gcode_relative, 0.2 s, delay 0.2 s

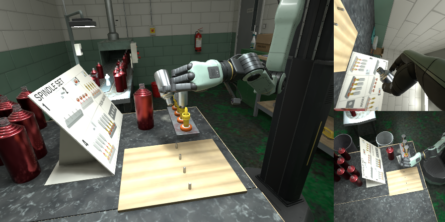R 690 177 216, 76 -58 -31, 65 69 31, 22, tips 19 28 148, 20 84 150, 8 54 76, -13 52 68. Base. Camera 849 704 391, -25 -88 -41, -96 29 -4

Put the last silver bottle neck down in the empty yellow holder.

G91 G1 X-28.8 Y-21.5 Z-11.9 A-11.3 B0.7 C-6.8 S6.8
